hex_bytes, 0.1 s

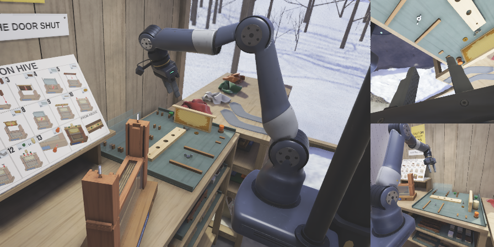R -16 324 953, 38 89 24, -56 1 83, 44. Base. Camera 639, 4 43 90, 100 -9 0

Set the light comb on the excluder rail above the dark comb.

7208FA89285F8928F699C800800800
